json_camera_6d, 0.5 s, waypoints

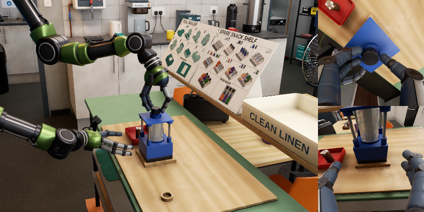R -129 128 1194, 89 15 42, 35 34 -87, 119, tips 0 -69 146, 12 67 147, -12 68 147. L -10 5 1195, -1 94 35, 86 19 -48, 33, tips 0 26 145, 12 -24 146, -12 -25 146. Base. Camera 644, 1 -94 -35
{"right": {"position": [-0.129, 0.128, 1.194], "rotation": [0.277, -0.929, -0.247, 0.354, 0.337, -0.873], "gripper": 0.119, "thumb": [0.000, -0.069, 0.146], "index": [0.012, 0.067, 0.147], "middle": [-0.012, 0.068, 0.147]}, "left": {"position": [-0.010, 0.005, 1.195], "rotation": [0.515, -0.297, 0.805, 0.857, 0.192, -0.477], "gripper": 0.033, "thumb": [0.000, 0.026, 0.145], "index": [0.012, -0.024, 0.146], "middle": [-0.012, -0.025, 0.146]}, "base": [0.000, 0.000, 0.000]}

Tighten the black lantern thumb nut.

{"right": {"position": [-0.128, 0.128, 1.194], "rotation": [0.277, -0.929, -0.247, 0.354, 0.337, -0.872], "gripper": 0.119, "thumb": [0.000, -0.068, 0.146], "index": [0.012, 0.068, 0.147], "middle": [-0.012, 0.067, 0.147]}, "left": {"position": [-0.011, 0.007, 1.194], "rotation": [0.456, -0.312, 0.834, 0.890, 0.169, -0.424], "gripper": 0.036, "thumb": [0.000, 0.026, 0.145], "index": [0.012, -0.026, 0.146], "middle": [-0.012, -0.025, 0.146]}, "base": [0.000, 0.000, 0.000]}
